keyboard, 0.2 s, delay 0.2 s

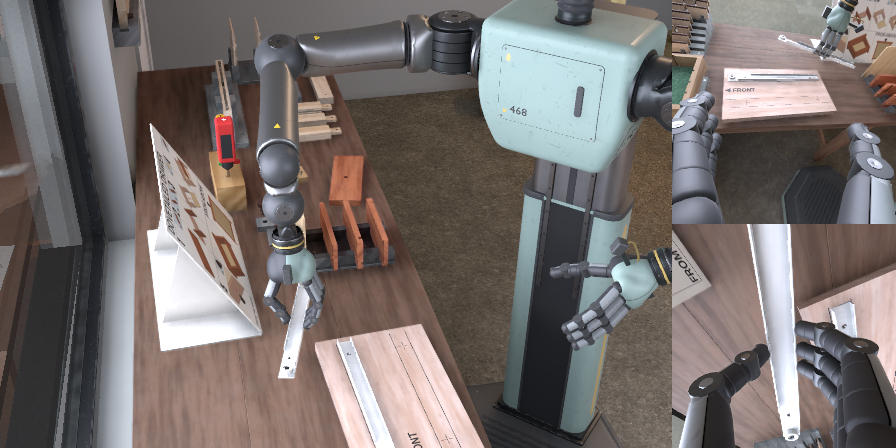R -95 1108 1376, 7 99 -14, 99 -8 -7, 24, tips 0 -23 144, 23 19 146, 0 19 146, -23 19 146. L 369 954 1209, -88 48 6, 0 -12 99, 126, tips 0 76 145, 23 -74 147, 0 -74 147, -23 -74 147. Base. Camera 1204, -1 55 84, 100 2 0

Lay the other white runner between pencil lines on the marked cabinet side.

R> d35 r27 s19 k11 l3 x15
